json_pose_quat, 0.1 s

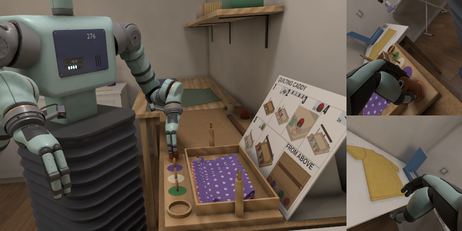R 400 -334 195, 25 -8 -97, 93 -26 26, 45, tips 13 10 105, 18 68 105, 3 68 105. L 293 137 57, 1 0 -100, -57 82 -1, 29, tips 13 -18 104, 18 -59 105, 3 -59 105. Base. Camera 793 -541 424, -56 78 -29, 82 57 -7
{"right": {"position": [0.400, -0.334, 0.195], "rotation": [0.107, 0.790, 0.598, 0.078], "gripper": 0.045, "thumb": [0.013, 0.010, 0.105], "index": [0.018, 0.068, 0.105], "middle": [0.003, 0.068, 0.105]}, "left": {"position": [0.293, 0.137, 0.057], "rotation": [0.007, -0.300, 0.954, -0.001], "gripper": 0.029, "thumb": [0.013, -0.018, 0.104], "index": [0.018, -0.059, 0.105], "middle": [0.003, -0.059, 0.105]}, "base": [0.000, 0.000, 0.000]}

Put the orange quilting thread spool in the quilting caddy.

{"left": {"gripper": 0.031, "thumb": [0.013, -0.017, 0.104], "index": [0.018, -0.060, 0.105], "middle": [0.003, -0.061, 0.105]}}
